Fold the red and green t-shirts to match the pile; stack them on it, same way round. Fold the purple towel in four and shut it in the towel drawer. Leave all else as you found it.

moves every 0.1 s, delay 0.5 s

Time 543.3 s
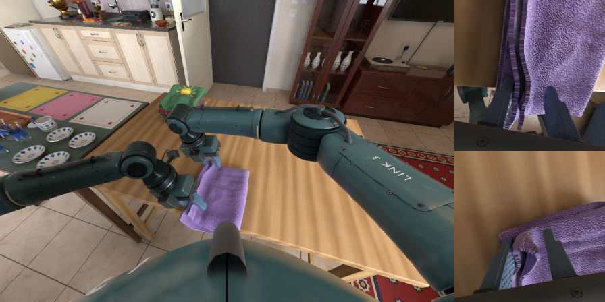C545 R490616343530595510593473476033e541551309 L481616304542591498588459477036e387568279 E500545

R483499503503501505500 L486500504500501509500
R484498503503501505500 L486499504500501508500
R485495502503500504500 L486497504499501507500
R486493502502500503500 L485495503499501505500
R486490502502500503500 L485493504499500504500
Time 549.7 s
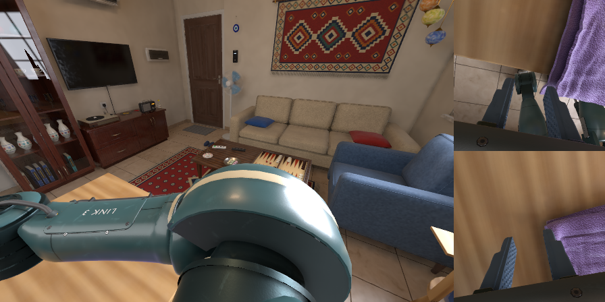C528 R377607228484598508545500589033e430552284 L415610202501599511545489589036e427562122 E422528

hold
E503500
E520505
E548512
E582522
E613530
E636536
E647538
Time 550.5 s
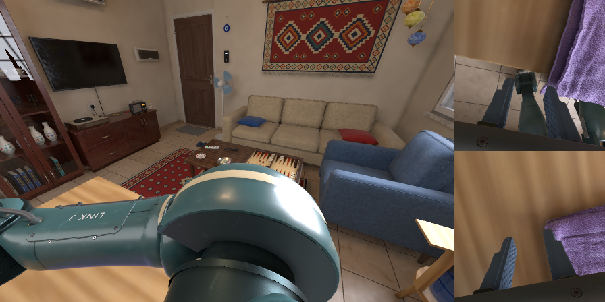C528 R377607225484598508543500590033e429552283 L415610200501599511543489590036e429562120 E421528

E644537
E629534
E604527
E570518
hold
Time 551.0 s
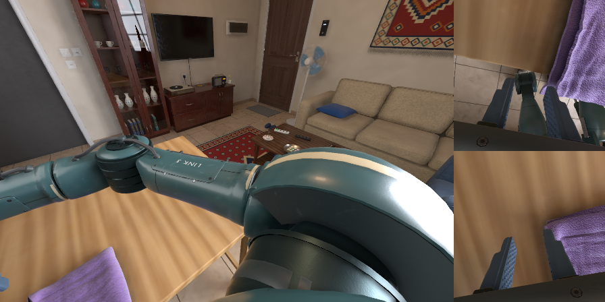C535 R392604286490598515581500558033e465549311 L413607246506599510581489558036e386559169 E449536

hold
hold
hold
hold
hold
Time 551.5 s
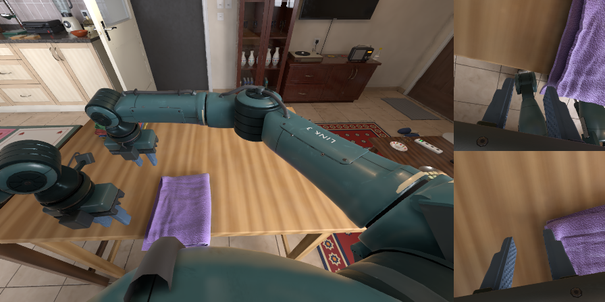C544 R444601339500598518600500502033e519545318 L439603293511599504599489502036e373555246 E484545

hold
R500498500 L500498500
R500492500e499491500 L500492500e500494500
R500484500e499483500 L500484500e500486500
R500477500e499477500 L501478500e500478500
R500474500e500475500 L501474500e500475501
R500471500e500474500 L500471500e500474501
R500473500e500475500 L500473500e500475500
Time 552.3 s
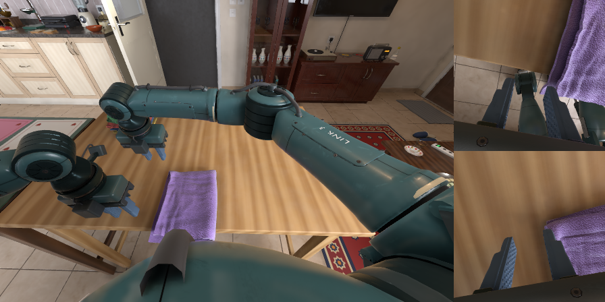C544 R446600340500598518600500500033e521544318 L440603295511599504599489500036e374555248 E485545

R500476500e500477500 L500477500e500477500
R500478501e499477500 L500478500e500477500
R500478500e500478500 L500478500e500478499
R500479500e500478500 L500478500e500478499
R500480500e500478500 L500480500e500478499
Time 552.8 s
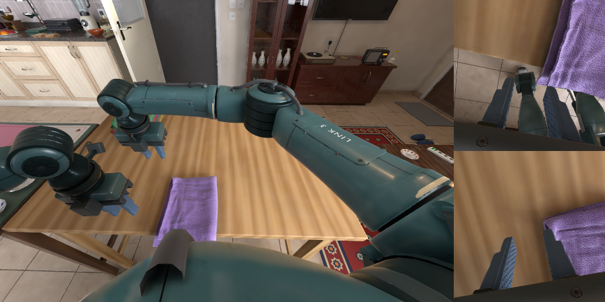C544 R446598340500598518600500500033e521542318 L440601295511599504599489500036e374553249 E485545

R500485500e500481500 L500485500e500480499
R500492500 L500492500
hold
hold
hold
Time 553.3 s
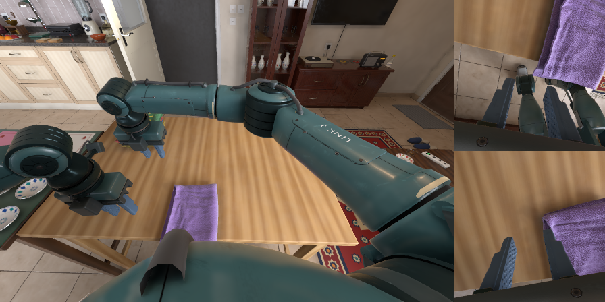C544 R446598340500598518600500500033e520544318 L440601295511599504599489500036e374555249 E485545

hold
R512503498503493498540 L498500501502502501500
R525507496506487496540 L496501502504504503500
R531508495507484495538 L495501502505505504500
R531508495507484494500 L496501502505505504500
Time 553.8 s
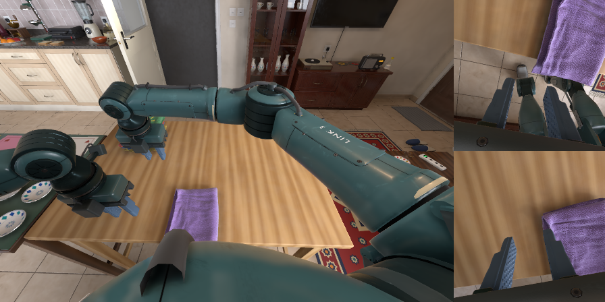C544 R446600340500598518600500500033e521545318 L440603295511599504599489500036e374555248 E485545

R530508495506484494500 L495501502505504503500
R529508495506484495500e525496507 L495501502505504503500
R529508495506484495500e525495506 L495501502505504504500
R530508495507485495500e525496505 L495501502505504504500
R529508495507485495500e525497504 L495501502504505504500
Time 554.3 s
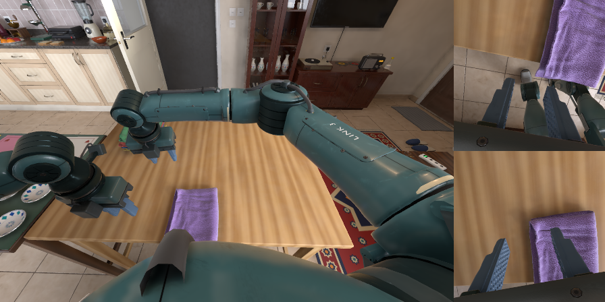C544 R456603338501597526598494518059e532545322 L438603295507599509600494494036e373555247 E485545

R528507495506484494500e524495503 L495500503504505503500
R526507495507485493500 L495500502504503503500
R522508495508486493500 L495500501504501502500
R519508495508486494500 L495500501503501502500
R519507495508486493500 L495500501502501502500
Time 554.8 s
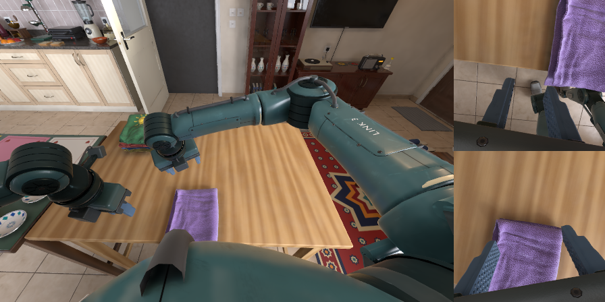C544 R472607335501592538588481543074e546543325 L436604296502598518599501486036e372555245 E485545

R518507496508486493500 L495500501503501502500
R518507496508485493500 L494500501503500502500
R518507495508485494500 L494500500503500502500
R519507494508486494500e509494500 L494500501503501502500
R519507494509486493500 L495500501502501502500
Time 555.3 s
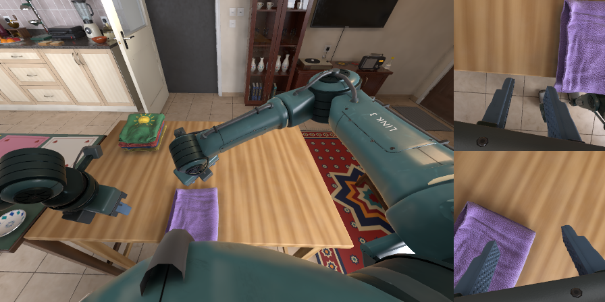C544 R483610333499587549572466561074e553541326 L434603297499597524598506482036e372554243 E485545

R518507495509486493500 L495500501502501502500
R518508495508486493500 L495500501503501502500
R518507495508486494500 L495500501503501502500
R518507494508485494500e513504499 L494500500503500502500
R518507494508485493500e516510499 L494500501503500502500
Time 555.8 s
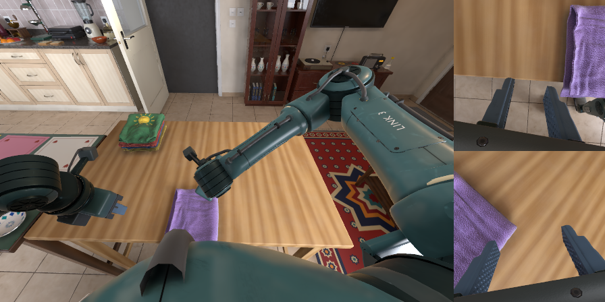C544 R493614330494579561549449571074e558540326 L431604298495596529598510481036e371554240 E485545

R518507494509486493500 L495500501503501502500
R517507494509486494500e521516496 L495499501503501502500
R517507494508486494500e528518494 L495499501503501502500
R518507494508486494500e528514493 L495500501503501502500
R517507494508486494500e525511492 L495500501502501502500
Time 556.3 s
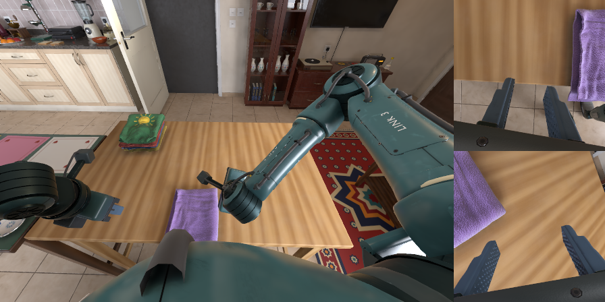C544 R503618327484569571520432571074e565541325 L428604298492594534597515481036e370554237 E485545

R515506493508487494500e524510492 L494500501502500502500
R510504496505491496500e516505494 L497500500502500501500
hold
L500500500
hold
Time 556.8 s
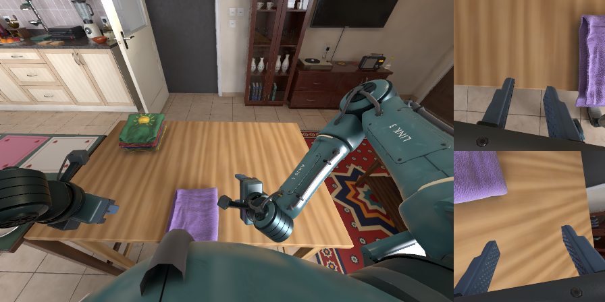C544 R512622324472560575494421561074e577548322 L425603299490591539596520480036e369553234 E485545

hold
R500500500 L500500500
hold
R500500499
hold
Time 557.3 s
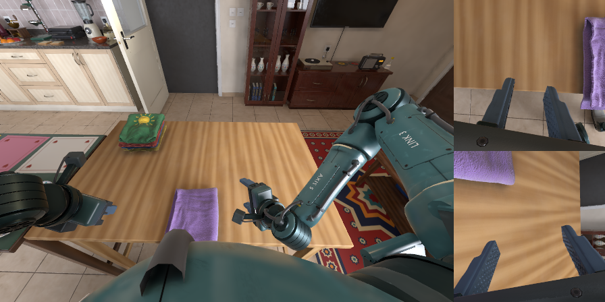C544 R516623322467557575484418555074e582549321 L424603299489590541596521480036e369553233 E485545

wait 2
B499501499
B498504498
B497508496
B495513493
B494517491
B492521489
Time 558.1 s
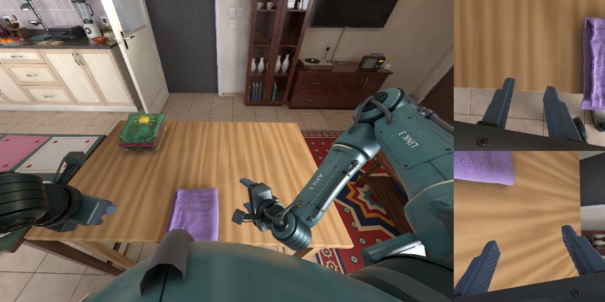C544 R516623322467557575484418555074e581549321 L424603299489590541596521480036e369553233 E485545

B491525487
B490528485
B489531484
B487534483
B487536481
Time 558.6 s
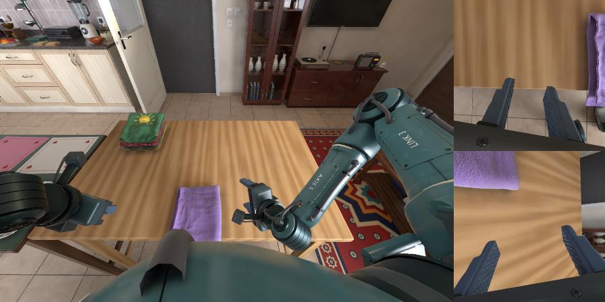C544 R516623322467557575484418555074e581549321 L424603299488590541596521480036e369553233 E485545

B487537480
B486539479
B485540480
B486539480
B486539480
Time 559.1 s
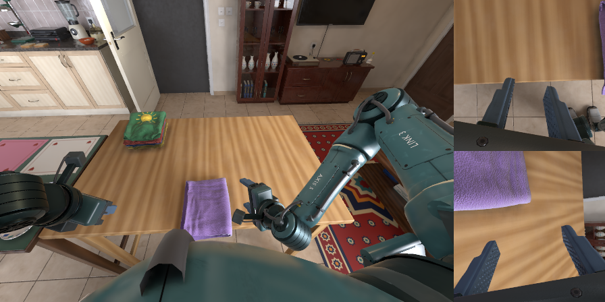C544 R516623322467557575484418555074e582549323 L424603299489590541596521480036e370553233 E485545

B486538479
B487537480
B487535481
B488533483
B489530485
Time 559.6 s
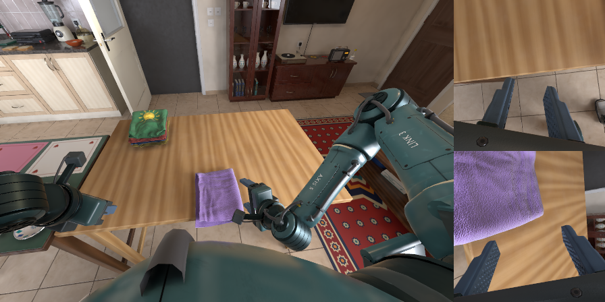C544 R516623322467557575484418555074e581549321 L424603299489590541596521480036e369553233 E485545

B490527486
B491524487
B493520489
B494516492
B496511494
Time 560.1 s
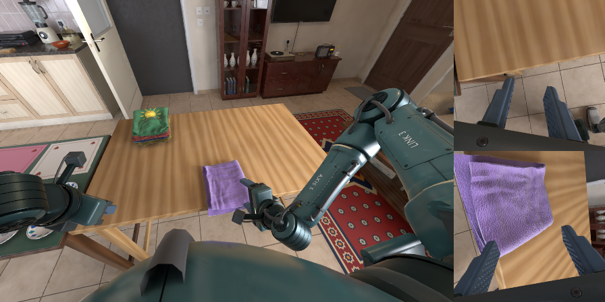C544 R516623322467557575484418555074e581549321 L424603299489590541596521480036e369553233 E485545

B497507496
hold
hold
hold
R499510499502501500500e500515499
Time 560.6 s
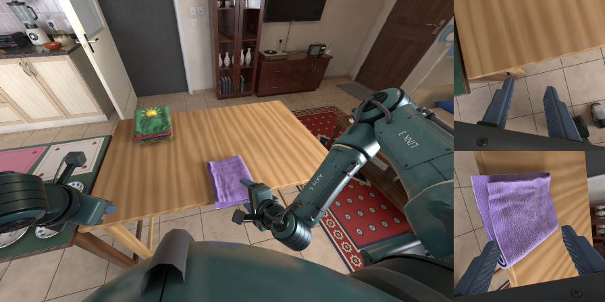C544 R516623322467557575484418555074e582549321 L424603299489590541596521480036e370553233 E485545

R498520498505502501500e499532496
R497525498506502501500e499540492
R497524498506502501500e499538490
R497523498505502501500e500535488
R497524498505502501500e501533487
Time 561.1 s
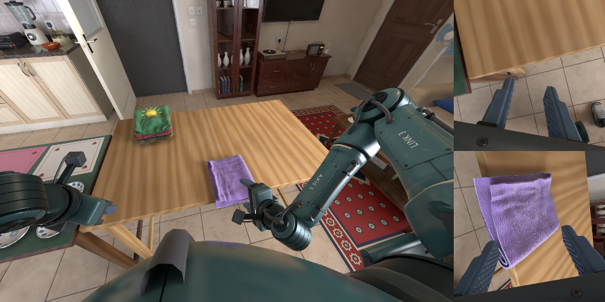C544 R516624322467557575484418555074e581549321 L424603299489590541596521480036e369553233 E485545

R498524500505501501500e501530486
R497524502504501501500e502526486
R497524504503501501500e501524486
R497523504503501500500e501522486
R498515502502500500500
